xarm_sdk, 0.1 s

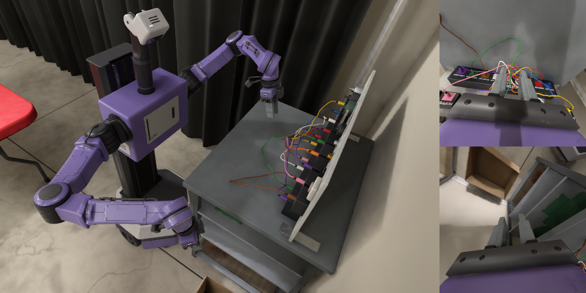R 543 -296 832, 20 21 -96, -72 70 0, 27. L 498 259 1002, 30 2 -95, -5 100 0, 27. Base. Camera 762 -605 1674, -35 60 -72, 82 57 8
right.set_servo_cartesian([543.0, -295.9, 831.9, 179.9, 17.1, -134.2])
right.set_gripper_position(248)
left.set_servo_cartesian([498.1, 259.1, 1001.6, 179.9, 17.6, -177.0])
left.set_gripper_position(244)
base.move(0.0, 0.0, 0.0)

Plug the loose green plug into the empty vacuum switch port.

right.set_servo_cartesian([543.1, -295.9, 831.9, 179.9, 17.1, -134.2])
left.set_servo_cartesian([493.0, 258.7, 1001.5, 179.8, 17.2, -177.0])
base.move(-0.1, 0.0, 0.0)
